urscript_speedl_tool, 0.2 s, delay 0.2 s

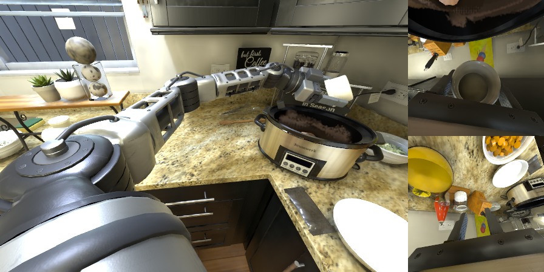R 485 154 -140, 42 71 57, -81 0 59, 40. L 410 158 444, 96 18 -22, 27 -34 90, 85. Base. Head 52 36. Camera 438, 0 59 81, 100 0 0

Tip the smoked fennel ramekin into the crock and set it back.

speedl(in_tool([0.000, 0.000, 0.000, 0.00, 0.00, 0.00]), a=5) # right
rq_move(163) # right
speedl(in_tool([0.001, 0.000, -0.002, 0.01, -0.01, -0.03]), a=5) # left
rq_move(88) # left
set_base([0.000, 0.000, 0.00])
set_head([0.00, 0.00])
